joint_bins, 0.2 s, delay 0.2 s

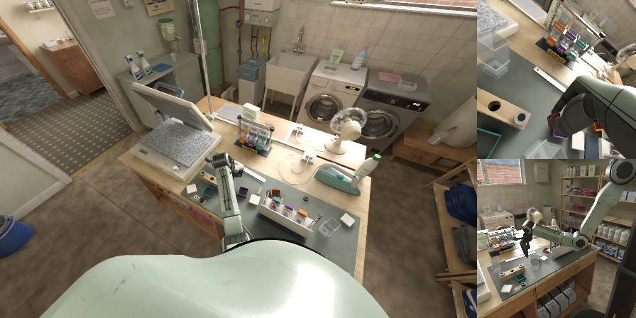R joints -43 17 91 -20 -90 45, 517 348 127, -19 0 -98, 98 -8 -18, 0, tips 20 42 149, 22 66 150, 8 54 76, -13 52 67. Torso joints 830. Base. Camera 95 41 944, 54 33 -78, 53 -85 0

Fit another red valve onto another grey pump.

124 132 117 131 133 129 0 128 128 128 128 128 128 128 128 128 128 128 128 128 128 128 128
